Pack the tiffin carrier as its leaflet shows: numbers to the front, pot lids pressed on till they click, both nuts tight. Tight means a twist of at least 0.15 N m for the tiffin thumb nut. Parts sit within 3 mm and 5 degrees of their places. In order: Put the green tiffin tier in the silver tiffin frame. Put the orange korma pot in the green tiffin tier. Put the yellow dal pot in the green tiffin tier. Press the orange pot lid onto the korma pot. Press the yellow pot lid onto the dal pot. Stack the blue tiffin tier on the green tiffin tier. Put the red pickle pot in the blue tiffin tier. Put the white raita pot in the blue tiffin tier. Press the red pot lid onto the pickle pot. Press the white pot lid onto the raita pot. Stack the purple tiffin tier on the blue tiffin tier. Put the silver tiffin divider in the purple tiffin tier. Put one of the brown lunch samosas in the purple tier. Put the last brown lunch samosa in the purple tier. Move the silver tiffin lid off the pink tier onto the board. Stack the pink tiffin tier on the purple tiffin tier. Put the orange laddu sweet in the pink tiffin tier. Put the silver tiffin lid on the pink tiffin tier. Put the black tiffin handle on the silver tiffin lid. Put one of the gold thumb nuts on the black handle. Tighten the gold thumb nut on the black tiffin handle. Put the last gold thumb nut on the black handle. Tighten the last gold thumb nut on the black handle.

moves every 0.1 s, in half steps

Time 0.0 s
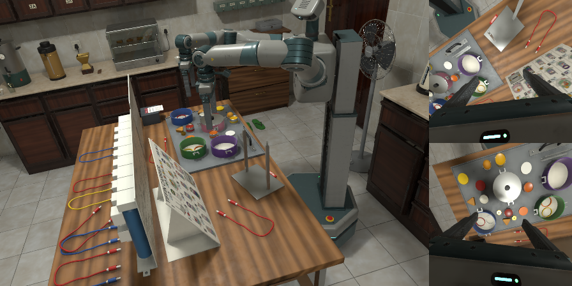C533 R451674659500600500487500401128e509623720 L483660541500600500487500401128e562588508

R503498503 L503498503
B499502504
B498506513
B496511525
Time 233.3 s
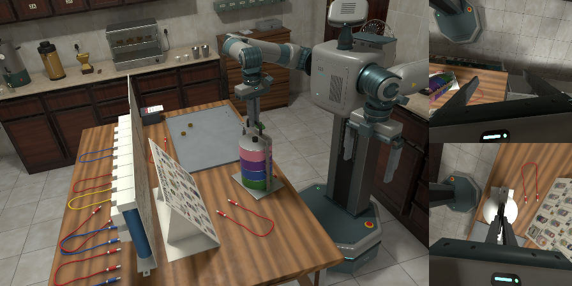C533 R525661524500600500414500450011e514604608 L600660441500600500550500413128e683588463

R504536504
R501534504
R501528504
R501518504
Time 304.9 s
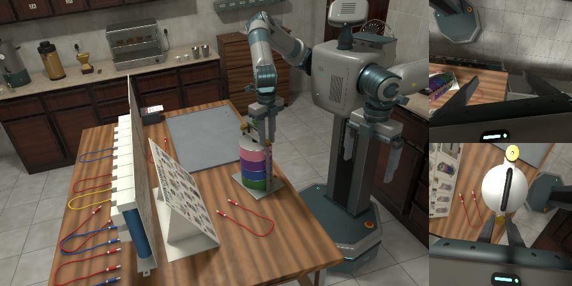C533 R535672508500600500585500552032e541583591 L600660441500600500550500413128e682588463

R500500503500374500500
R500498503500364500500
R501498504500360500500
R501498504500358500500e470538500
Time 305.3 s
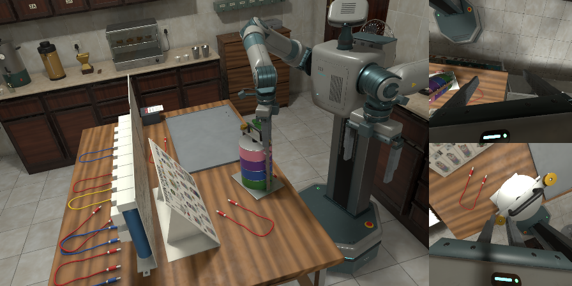C533 R535672508500600500524500597032e535589592 L600660441500600500550500413128e682588463

R501498504500356500500
R501498504500356500500
R500498503499356499500
R500498503499358499500
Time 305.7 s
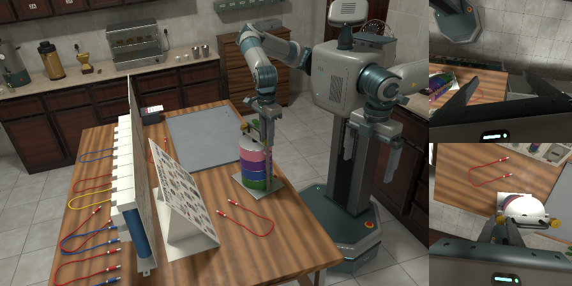C533 R535672508500600501456500590032e530594592 L600660441500600500550500413128e682588463

R500498503499358499500
R501498504500358500500e483534497
R503500503500356500500
R503498503500356500500
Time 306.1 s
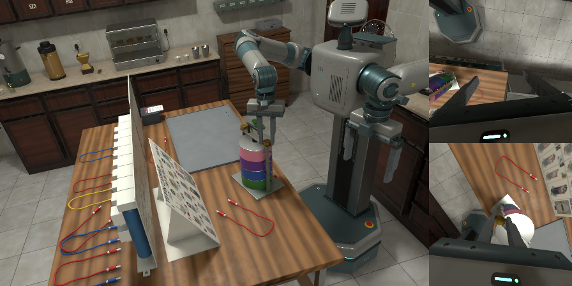C533 R534672508500600500403500523032e527599593 L600660441500600500550500413128e682588463

R500498503500356500500
R500498503499358499500
R500498503499358499500
R501498504499358499500
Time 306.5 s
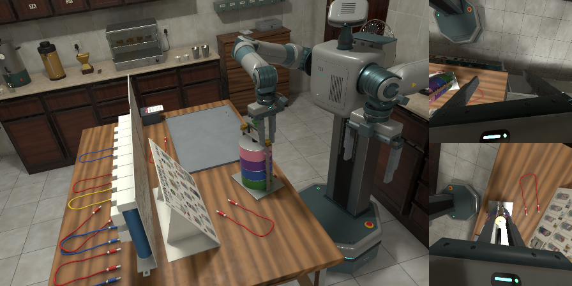C533 R535672508500600500411500455032e524605593 L600660441500600500550500413128e682588463

R501498504500356500500e495526491
R501498504500376500500
R503498503500418500500
hold
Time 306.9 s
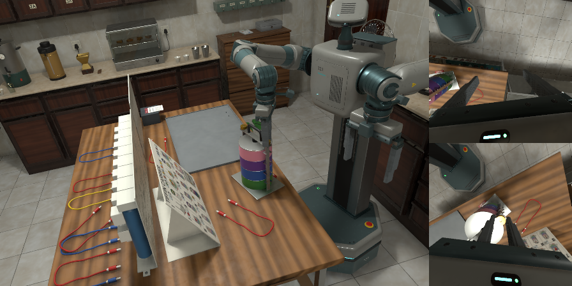C533 R535672508500600500469500405032e523608592 L600660441500600500550500413128e682588463

hold
hold
hold
R501498504500500500468
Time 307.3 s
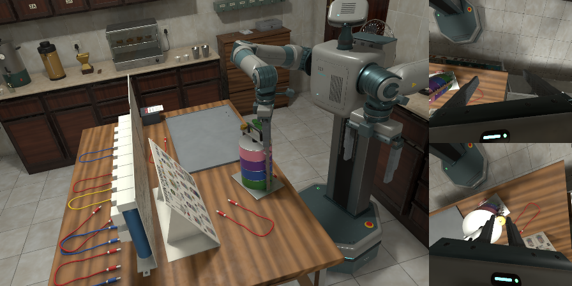C533 R535672508500600500475500403032e523608592 L600660441500600500550500413128e682588463

hold
hold
hold
R501498504500504500500
R500498503500542500500
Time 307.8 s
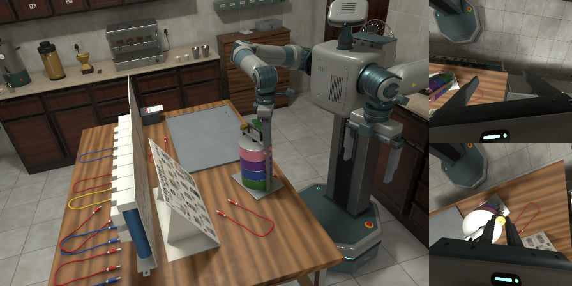C533 R535672508500600500474500403027e523608592 L600660441500600500550500413128e682588463

R500498503500586500500
R501498504500622500500
R501498504500638500500
R501498504500646500500
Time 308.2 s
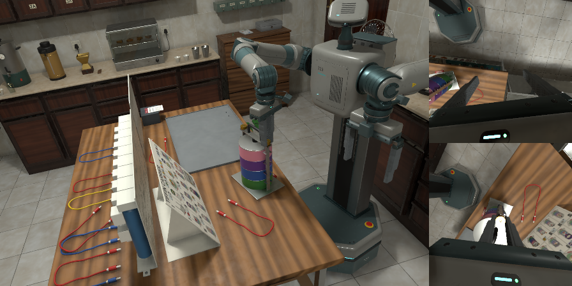C533 R535672508500600500421500438027e523606593 L600660441500600500550500413128e682588463

R501498504501648501500e520470495
R501498504501648501500
R501498504501648501500
R501498504500648500500
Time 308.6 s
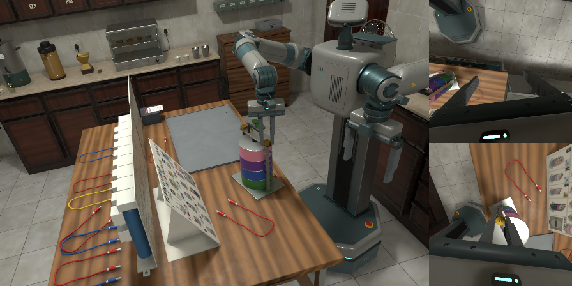C533 R535672508500600500401500515027e526601593 L600660441500600500550500413128e682588463

R501498504500648500500
R501498504500648500500e527466491
R501498504501650501500
R501498504500650500500
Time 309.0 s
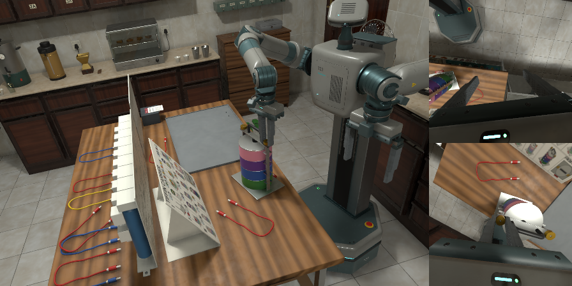C533 R534672508500600500436500577027e529595593 L600660441500600500550500413128e682588463

R501498504500650500500
R501498504500648500500
R501498504501650499500
R501498504503652500500
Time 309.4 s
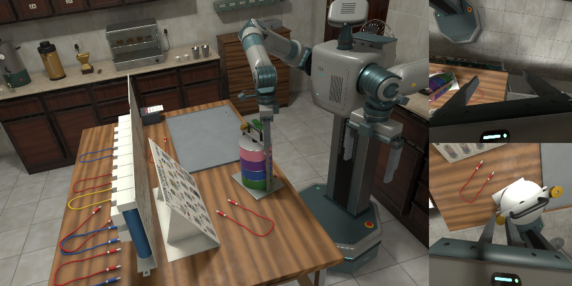C533 R535672508500600500522500598027e534589592 L600660441500600500550500413128e682588463

R500498503501646501500
R498496504501608501500
R500496503500564500500
R500496506500530500500
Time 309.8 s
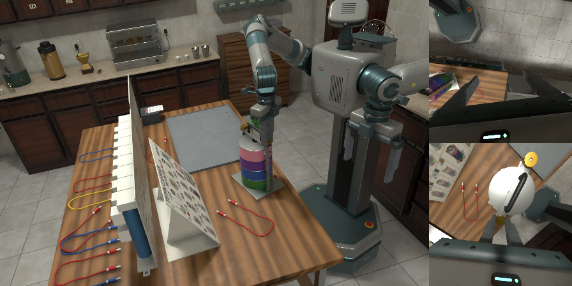C533 R535673507500600500569500573026e539585591 L600660441500600500550500413128e682588463

hold
hold
hold
hold
R501496504500504500510
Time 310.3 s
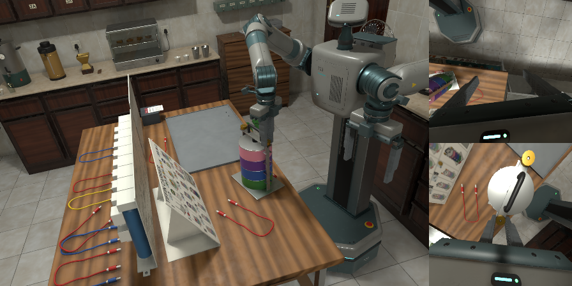C533 R535673507500600500571500570026e539585591 L600660441500600500550500413128e682588463

R501496504500504500505
hold
hold
R500490503
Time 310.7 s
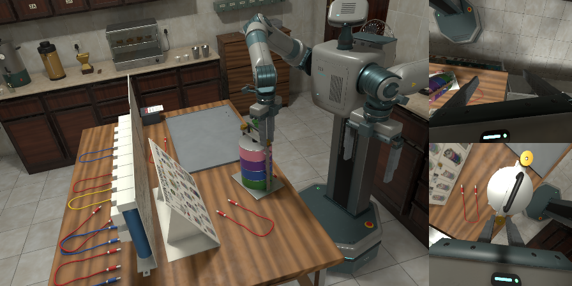C533 R535672508500600500573500569031e539585591 L600660441500600500550500413128e682588463

R500468503
R503440506
R507416516
R517414536
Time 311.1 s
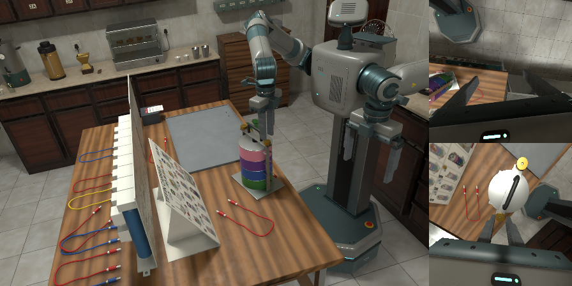C533 R535665508500600500573500569031e540582593 L600660441500600500550500413128e682588463

R532438566
R542466589e503436571
R543486596
R539494586
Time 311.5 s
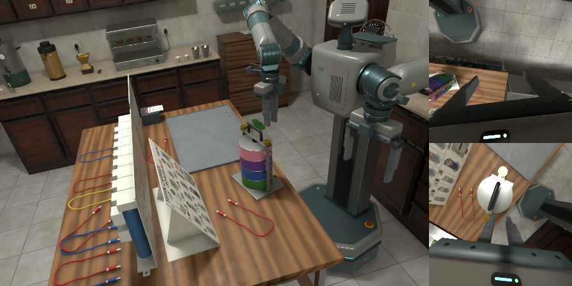C533 R541657521500600500573500569031e541572604 L600660441500600500550500413128e682588463

R530496568
R520498545
R512498524
hold
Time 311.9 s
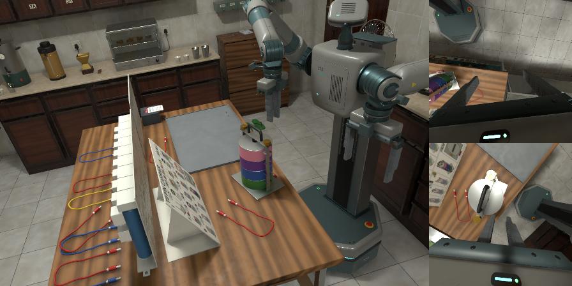C533 R544657528500600500573500569031e541567610 L600660441500600500550500413128e682588463

hold
hold
hold
hold
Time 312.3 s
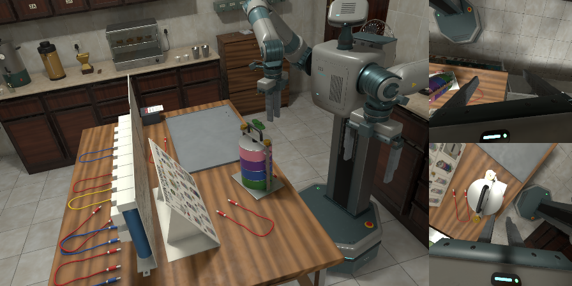C533 R544657528500600500573500569031e541567611 L600660441500600500550500413128e682588463

hold
hold
hold
hold
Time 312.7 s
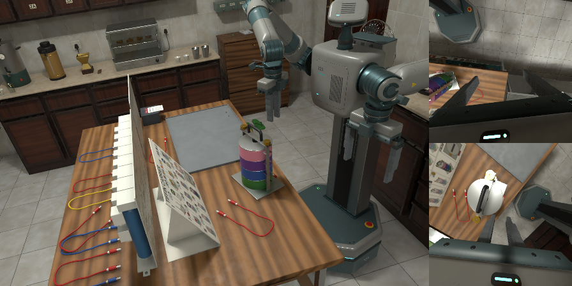C533 R544657528500600500573500569031e541567611 L600660441500600500550500413128e682588463

done
